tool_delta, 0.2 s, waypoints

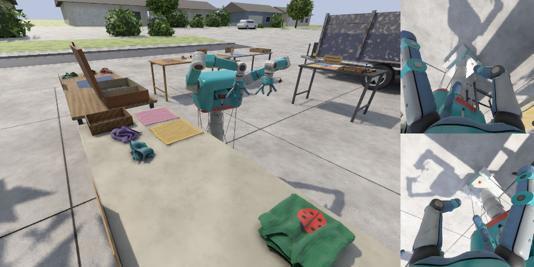R 274 448 1352, 1 100 0, -40 0 92, 35, tips 0 -24 123, 95 0 109, 0 24 123, -96 0 109. L 512 453 1452, 0 100 1, 39 1 -92, 35, tips 0 24 123, 96 0 109, 0 -24 123, -96 0 109. Base. Camera 640, 0 49 87, 100 1 0

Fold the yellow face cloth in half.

R501500500500500501501t500501500i500500500m500499501r500500500 L500500500500500500499t500500500i500500500m500500500r501500500 B508503460
